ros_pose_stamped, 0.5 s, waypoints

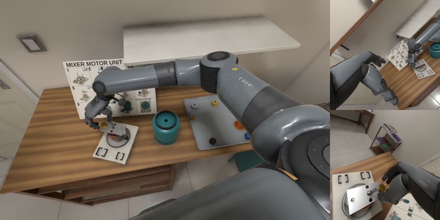R 530 114 1039, 0 0 -100, -16 99 0, 36, tips 17 20 123, 26 73 125, 6 72 125, -13 40 67. L 390 328 1486, 0 1 -100, -94 34 0, 96, tips 17 13 122, 29 -106 123, 6 -107 125, -18 -107 121. Base. Head -20 54. Camera 119 -25 1590, 56 -20 -80, -34 -94 0
right_pose: {position: {x: 0.5297, y: 0.1145, z: 1.0390}, orientation: {x: 0.082, y: -0.997, z: 0.002, w: 0.002}}
right_gripper: {position: 0.0360}
right_thumb: {thumb_x: 0.0169, thumb_y: 0.0202, thumb_z: 0.1231}
right_index: {index_x: 0.0259, index_y: 0.0730, index_z: 0.1245}
right_middle: {middle_x: 0.0056, middle_y: 0.0725, middle_z: 0.1245}
right_ring: {ring_x: -0.0131, ring_y: 0.0400, ring_z: 0.0665}
left_pose: {position: {x: 0.3902, y: 0.3280, z: 1.4864}, orientation: {x: -0.572, y: 0.820, z: 0.003, w: 0.003}}
left_gripper: {position: 0.0960}
left_thumb: {thumb_x: 0.0169, thumb_y: 0.0127, thumb_z: 0.1219}
left_index: {index_x: 0.0291, index_y: -0.1060, index_z: 0.1235}
left_middle: {middle_x: 0.0056, middle_y: -0.1069, middle_z: 0.1246}
left_ring: {ring_x: -0.0180, ring_y: -0.1070, ring_z: 0.1210}
base: {forward: 0.0000, left: 0.0000, turn_left: 0.000}
head: {pan: -0.343, tilt: 0.935}

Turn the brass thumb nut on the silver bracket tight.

right_pose: {position: {x: 0.5297, y: 0.1145, z: 1.0250}, orientation: {x: 0.076, y: -0.997, z: -0.001, w: 0.000}}
right_gripper: {position: 0.0367}
right_thumb: {thumb_x: 0.0170, thumb_y: 0.0202, thumb_z: 0.1230}
right_index: {index_x: 0.0260, index_y: 0.0731, index_z: 0.1245}
right_middle: {middle_x: 0.0056, middle_y: 0.0728, middle_z: 0.1249}
right_ring: {ring_x: -0.0132, ring_y: 0.0399, ring_z: 0.0663}
left_pose: {position: {x: 0.3903, y: 0.3286, z: 1.4870}, orientation: {x: -0.572, y: 0.820, z: 0.002, w: 0.003}}
